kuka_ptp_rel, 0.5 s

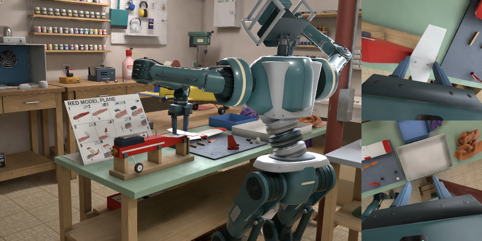R joints 121 61 -82 83 -91 110 5, 484 -413 460, 34 -8 -94, 25 -95 17, 56. L joints 107 66 -118 125 -91 76 -102, 364 269 139, 0 0 -100, 35 -94 0, 59. Torso joints 389. Base. Camera -1150 993 517, 88 -42 -19, -43 -90 2

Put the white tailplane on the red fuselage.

L: PTP_REL {A1 -1.28, A2 -0.29, A3 -0.47, A4 -0.38, A5 -1.24, A6 -1.14, A7 0.17}
L: GRIP(68.7)
